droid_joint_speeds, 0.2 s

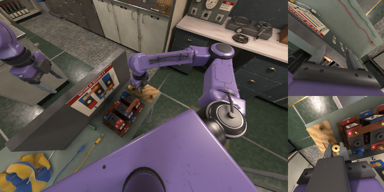R joints 89 54 88 125 -58 -107 -94, 404 -157 159, 1 0 -100, -33 94 0, 25. L joints 117 46 80 97 -30 -120 -27, 502 198 323, 0 0 -100, 88 -48 0, 66. Torso joints 818. Base. Head -27 62. Camera 107 -30 664, 42 -22 -88, -46 -89 0

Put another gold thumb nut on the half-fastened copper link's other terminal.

[0.00, -0.70, 0.22, -0.25, 0.24, -0.27, -0.79, 0.87, -0.03, 0.01, 0.00, 0.03, -0.04, 0.03, -0.01, 0.30, 0.016, 0.000, 0.000, 0.00, 0.00, 0.00]
